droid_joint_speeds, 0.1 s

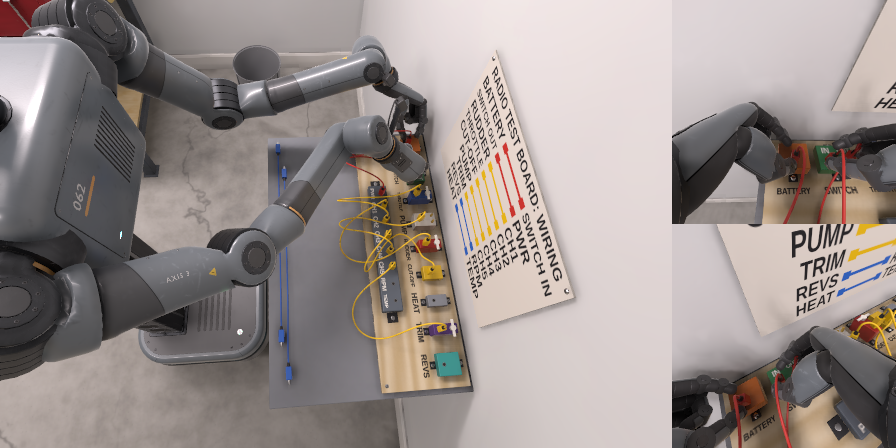R joints 58 -10 -57 44 8 -63 132, 682 189 65, 29 55 -78, 68 -69 -23, 9, tips 17 29 124, 25 64 125, 6 44 76, -13 40 67. L joints 27 13 11 79 33 -68 24, 688 273 60, 7 -61 -79, -95 -27 12, 8, tips 17 -29 123, 25 -64 125, 6 -44 74, -13 -40 67. Torso joints 714. Base. Camera 418 -299 850, 7 38 -92, 100 -7 5

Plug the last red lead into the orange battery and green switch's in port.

[-0.14, 0.69, -0.12, 1.32, 0.21, -0.66, 0.06, 1.00, 0.010, 0.075, -0.031, -0.001, -0.070, -0.032, 0.000, 0.000, 0.000, 0.000, 0.000, -0.010, -0.02, 0.11, 0.10, 0.25, 0.08, -0.28, 0.05, 0.95, 0.000, 0.026, 0.013, 0.004, -0.019, 0.003, 0.000, 0.001, 0.012, 0.002, 0.004, 0.011, 0.005, 0.000, 0.000, 0.00]
